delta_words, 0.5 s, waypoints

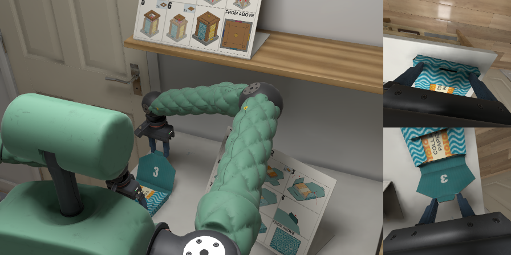R -174 1142 1464, 0 100 0, -86 0 51, 46. L -275 1224 1289, 11 98 18, -86 0 51, 110. Base. Camera 2065, -3 58 82, 100 5 0

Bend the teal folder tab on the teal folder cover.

R right 9 down 11 away 15 tipaway 3 tipright 2 close 11 L left 1 down 6 away 1 tipaway 0 B500500500
